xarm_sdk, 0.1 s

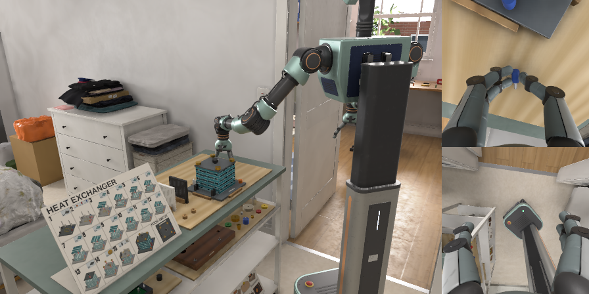R 385 -209 127, -1 0 -100, -64 -77 0, 126, tips 0 -80 143, 12 78 144, -12 79 144. L 402 517 48, 0 0 -100, 49 87 0, 9, tips 0 14 146, 12 -12 147, -12 -12 147. Base. Camera -1257 933 759, 92 -22 -33, -25 -97 -3
right.set_servo_cartesian([384.8, -208.8, 127.3, 179.8, 0.3, -40.0])
right.set_gripper_position(850)
right.move_thumb(0.0, -79.9, 142.7)
right.move_index(11.5, 78.5, 143.9)
right.move_middle(-11.5, 78.8, 143.9)
left.set_servo_cartesian([402.4, 516.5, 48.3, 179.9, 0.1, 150.5])
left.set_gripper_position(58)
left.move_thumb(0.0, 13.6, 146.1)
left.move_index(11.5, -12.3, 147.0)
left.move_middle(-11.5, -12.0, 147.1)
base.move(0.0, 0.0, 0.0)

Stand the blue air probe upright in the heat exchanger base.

right.set_servo_cartesian([384.3, -209.0, 127.3, 179.8, 0.3, -40.0])
right.move_thumb(0.0, -79.0, 143.0)
right.move_index(11.5, 78.8, 143.7)
right.move_middle(-11.5, 79.1, 143.7)
left.set_servo_cartesian([401.7, 516.7, 60.7, 180.0, 0.1, 150.5])
left.set_gripper_position(0)
left.move_thumb(0.0, 6.8, 143.7)
left.move_index(11.5, -6.6, 145.1)
left.move_middle(-11.5, -6.7, 145.4)
base.move(-0.2, 0.1, 0.0)
